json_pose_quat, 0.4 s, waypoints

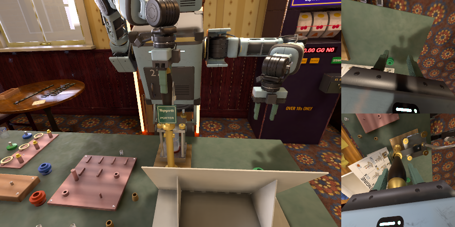R 485 45 1146, -1 -1 -100, -100 10 1, 52. L 344 420 961, 0 0 -100, 7 100 0, 50. Base. Camera 1042 137 1346, -87 -13 -47, -12 99 -5
{"right": {"position": [0.485, 0.045, 1.146], "rotation": [0.005, 0.672, -0.741, 0.001], "gripper": 0.052}, "left": {"position": [0.344, 0.420, 0.961], "rotation": [0.001, 0.036, 0.999, -0.001], "gripper": 0.050}, "base": [0.000, 0.000, 0.000]}

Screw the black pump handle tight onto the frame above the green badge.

{"right": {"position": [0.485, 0.046, 1.146], "rotation": [0.006, 0.722, -0.692, 0.001]}, "left": {"position": [0.344, 0.420, 0.962]}}
